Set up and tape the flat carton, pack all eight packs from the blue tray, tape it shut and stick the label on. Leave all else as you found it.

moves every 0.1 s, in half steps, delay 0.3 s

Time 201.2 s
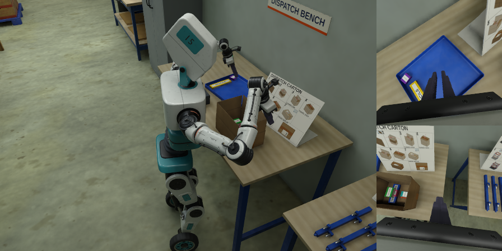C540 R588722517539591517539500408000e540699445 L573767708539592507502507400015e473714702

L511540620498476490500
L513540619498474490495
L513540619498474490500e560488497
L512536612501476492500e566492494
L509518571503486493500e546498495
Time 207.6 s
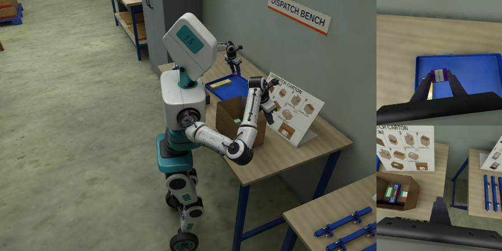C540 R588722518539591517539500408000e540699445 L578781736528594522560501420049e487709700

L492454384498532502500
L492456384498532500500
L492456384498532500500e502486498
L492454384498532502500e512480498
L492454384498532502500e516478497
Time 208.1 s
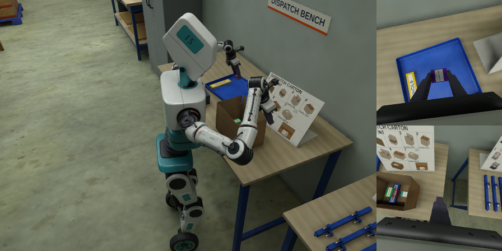C540 R588722517539591517539500408000e540699445 L576768704533594513534501406049e479711701

L489458382498534502500e525472494
L491460382498534500500e529466491
L493462382498534500500
L493468380498538502500
L495476379498540502500
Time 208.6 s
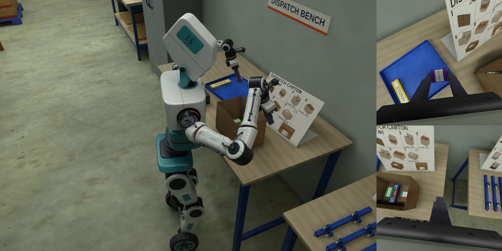C540 R588722517539591517539500408000e540699445 L573755672535594503504501400049e482706701

L497482377498542500500
L499486377498544500500e556458473
L498494375498544500500e561458466
L498498375498546500500e567466461
L498500375498548500500e572470454
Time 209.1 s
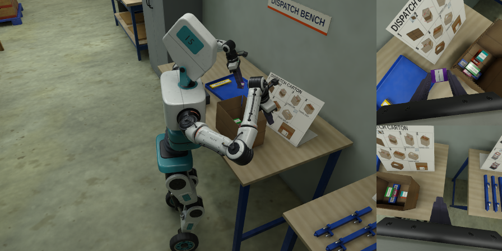C540 R588722518539591516539500408000e540699446 L571747639533594490469501405049e495695696

L500500374498548500500e574472446
L500500372496548501500e575480439
L500500372496548501500e575486434
L500498374498548498500e575490425
L500498385498544498500e567496427
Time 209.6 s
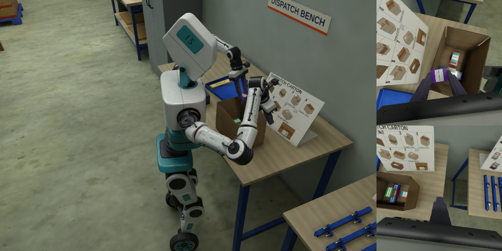C540 R588722518539591516539500408000e540699445 L571746605525594478431501428049e514685684

L499500427498528500500
hold
L500500498
hold
L502508500
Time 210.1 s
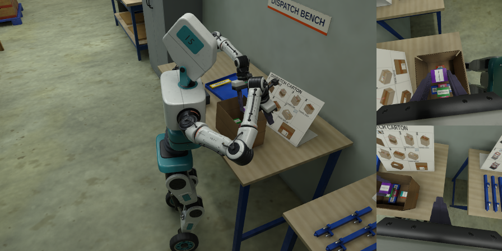C540 R588722517539591517539500408000e540699445 L570746576513594470408500460049e532682665

L502552500
L500600502e517536503
L500622502e519544505
L500622502e521546503
L498614502e522546497
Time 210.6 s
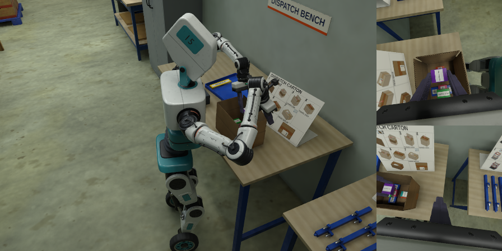C540 R588722517539591517539500408000e540699445 L570751575513594469408500460049e533684666

L498600502e519544495
L498570502e514532496
L500538500500500498513
L500516500
hold
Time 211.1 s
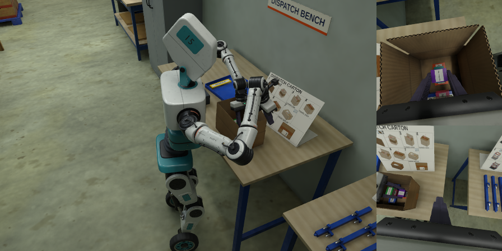C540 R588722517539591517539500408000e540699445 L570783576513594469408500460049e539697665

hold
hold
hold
L500452500
L500404500
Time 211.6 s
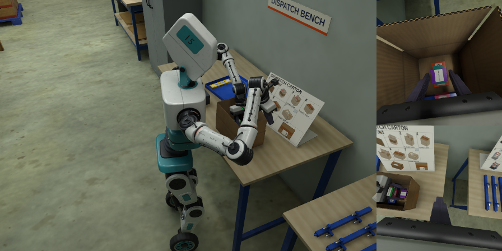C540 R588722517539591517539500408000e540699445 L570789576514594469408500460062e540700665

L500382500e475446508
L500378500500498502500e474444504
L501380504e472450504
L499390516500496502500e471460509
L496424553501482504500e459476533
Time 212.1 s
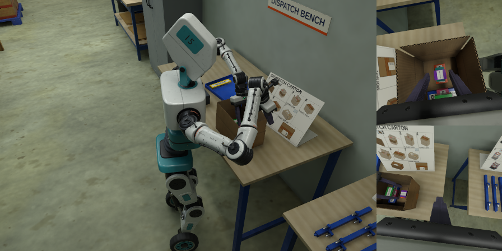C540 R588722518539591517539500408000e540699445 L570768576514594469408501460062e536692666

L494462590503470508500e448492553
L493484610504464510500e439504562
L492488617504460510500e433510563
L491490619504460510500e432514557
L491490621504460510497e433518551
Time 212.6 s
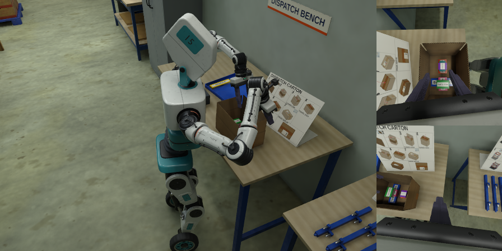C540 R588722518539591517539500408000e540699445 L569747590515595472416498445062e525683674

L493492621504460510497e436520545
L493494621506460509500e441522538
L491498619506460509500e444524531
L488504617504462510500e449528526
L488512617504464510500e451530524
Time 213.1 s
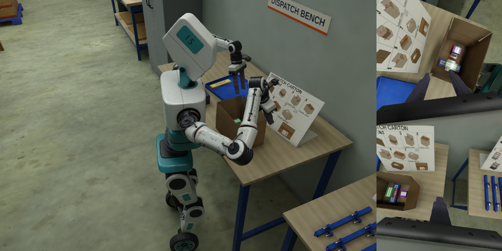C540 R588722518539591517539500408000e540699445 L567743623517597480443493418059e506688689

L486522616506464509500
L486530614506466509500
L483538612505468507500
L483544610505470507500
L481548608503472508500
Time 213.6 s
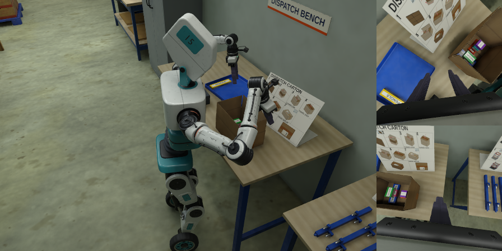C540 R588722518539591517539500408000e540699445 L563746655514598488475491403059e491696697

L481550608503472508500
L481550608505470507500
L480550606505470507500
L480550606505472505500
L480550606505472505500
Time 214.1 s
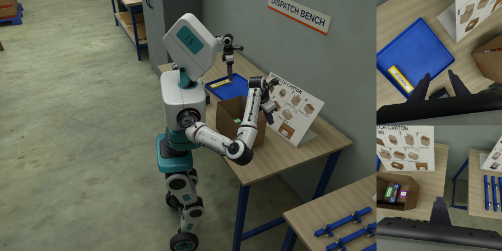C540 R588722518539591517539500408000e540699445 L558759685510599493504493400059e480707701

L480550606503472506500
L480550606503472508500
L480550606505472507500e514494498
L480550606505472505500e522488499
L483544600505474503500e526494498
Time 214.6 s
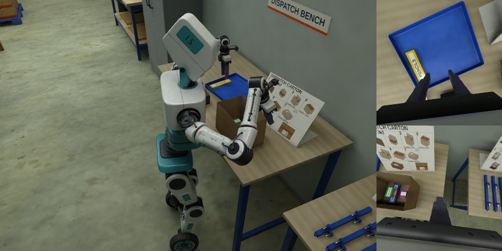C540 R588722517539591517539500408000e540699445 L552772714505600497531495405059e476713702

L490526562505484503500e522500499
Le508500499
hold
hold
hold
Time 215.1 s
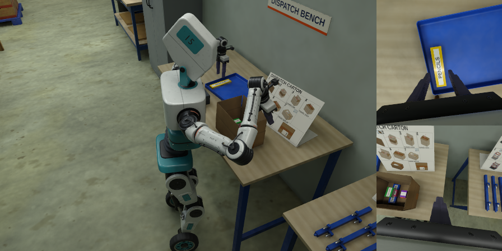C540 R588722518539591517539500408000e540699445 L548783737500600499550499413059e482711701

hold
L502538500
L504572499
L502578500
L502566500
L500550500
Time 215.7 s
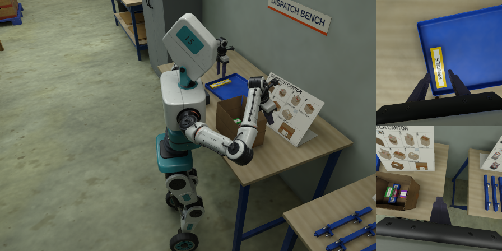C540 R588722517539591517539500408000e540699446 L548786737500600500550500413059e482712701

L500532500
L500516500
hold
hold
L500500500500500500460
